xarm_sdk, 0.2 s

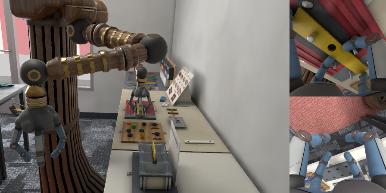R 48 -720 199, 0 0 -100, 94 34 0, 60, tips 0 -40 179, 40 0 179, 0 40 179, -40 0 179. L 401 249 24, 0 -2 -100, 100 2 0, 37, tips 0 30 163, 133 0 168, 0 -26 163, -131 -1 170. Base. Camera 349 -1459 644, 5 96 -29, 100 -3 5
right.set_servo_cartesian([47.7, -720.4, 198.6, 179.9, 0.0, 110.1])
right.set_gripper_position(260)
right.move_thumb(0.0, -39.8, 178.7)
right.move_index(39.6, 0.0, 178.8)
right.move_middle(0.0, 39.6, 178.8)
right.move_ring(-39.7, 0.0, 178.8)
left.set_servo_cartesian([401.5, 248.7, 23.8, 179.9, 1.0, 91.1])
left.set_gripper_position(160)
left.move_thumb(0.0, 30.0, 163.1)
left.move_index(132.6, 0.0, 168.2)
left.move_middle(-0.1, -26.3, 163.1)
left.move_ring(-131.2, -0.5, 169.6)
base.move(0.0, 0.0, 0.0)

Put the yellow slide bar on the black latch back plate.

right.set_servo_cartesian([47.6, -720.6, 198.6, 179.9, 0.0, 110.1])
right.move_thumb(0.0, -39.4, 179.0)
right.move_index(39.6, 0.0, 179.4)
right.move_middle(0.0, 39.6, 179.4)
right.move_ring(-39.6, 0.0, 179.4)
left.set_servo_cartesian([400.5, 247.3, 21.5, 180.1, 2.2, 91.1])
left.set_gripper_position(96)
left.move_thumb(0.0, 24.5, 160.1)
left.move_index(130.7, 0.0, 169.1)
left.move_middle(-0.1, -17.3, 157.6)
left.move_ring(-131.6, 0.0, 169.6)
base.move(0.0, 0.1, 0.0)
